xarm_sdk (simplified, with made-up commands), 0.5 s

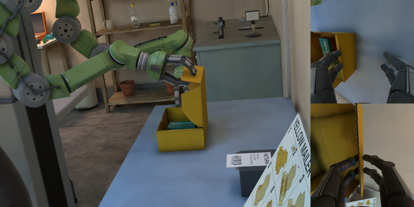R 519 0 226, 93 5 -36, 36 2 93, 4, tips 18 -11 147, 18 9 145, -18 9 145, -18 -10 147. L 448 187 57, 3 -46 -89, -4 88 -47, 100, tips 18 58 147, 18 -58 147, -18 -58 147, -18 58 147. Base. Camera 745 -1393 594, -24 92 -30, 97 21 -13
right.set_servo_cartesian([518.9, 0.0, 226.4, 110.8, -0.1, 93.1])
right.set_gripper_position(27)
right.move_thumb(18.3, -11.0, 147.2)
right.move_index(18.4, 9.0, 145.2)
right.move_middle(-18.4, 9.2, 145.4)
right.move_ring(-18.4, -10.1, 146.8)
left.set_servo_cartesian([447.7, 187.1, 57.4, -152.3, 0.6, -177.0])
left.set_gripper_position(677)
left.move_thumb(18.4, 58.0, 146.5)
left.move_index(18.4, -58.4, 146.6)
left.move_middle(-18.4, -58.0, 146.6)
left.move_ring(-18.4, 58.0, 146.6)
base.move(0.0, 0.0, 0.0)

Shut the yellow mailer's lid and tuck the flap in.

right.set_servo_cartesian([499.7, -0.5, 270.1, 135.4, -0.1, 93.1])
right.set_gripper_position(305)
right.move_thumb(18.3, -30.2, 147.2)
right.move_index(18.4, 30.5, 146.4)
right.move_middle(-18.4, 30.6, 146.6)
right.move_ring(-18.4, -30.2, 146.9)
left.set_servo_cartesian([444.7, 187.2, 46.9, -154.8, 0.0, -177.0])
left.set_gripper_position(575)
left.move_thumb(18.4, 58.1, 146.5)
left.move_index(18.4, -37.2, 148.4)
left.move_middle(-18.4, -46.8, 148.6)
left.move_ring(-18.4, 58.5, 146.4)
base.move(0.2, -0.1, 0.0)
